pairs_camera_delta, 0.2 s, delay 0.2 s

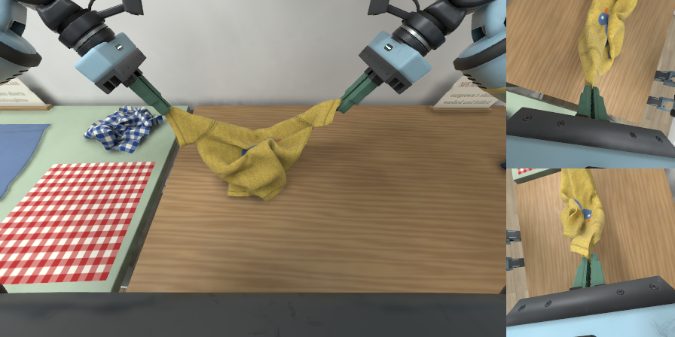R 194 -137 364, -49 53 69, 0 -79 61, 4. L -190 -130 356, 45 54 71, 13 74 -66, 3. Base. Head 0 52. Camera 1226, 0 -62 -79

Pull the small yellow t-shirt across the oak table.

R: position x=+17 y=-46 z=-60 rotation rx=+3.0 ry=-6.0 rz=+5.7 grip=-4 | L: position x=-20 y=-52 z=-57 rotation rx=+6.9 ry=+11.0 rz=-1.7 grip=+3 | base forward=+0 left=+0 turn_left=+0.0 | head pan=+0.1 tilt=+0.0
